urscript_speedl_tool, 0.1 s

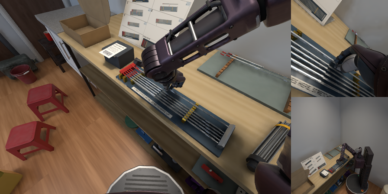R 88 344 314, 0 100 3, 73 -2 68, 1, tips 12 32 105, 20 46 105, 6 47 105, -8 34 52, -18 34 47. Base. Head 2 52. Camera 1146, 0 79 62, 100 0 0

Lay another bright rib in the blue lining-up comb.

speedl(in_tool([0.003, 0.000, 0.032, -0.01, -0.04, 0.02]), a=5)
rq_move(255)
set_thumb([0.000, 0.000, 0.000])
set_index([0.000, 0.000, 0.000])
set_middle([0.000, 0.000, 0.000])
set_ring([0.000, 0.000, 0.000])
set_little([0.000, 0.000, 0.000])
set_base([0.000, 0.000, 0.00])
set_head([0.00, 0.00])
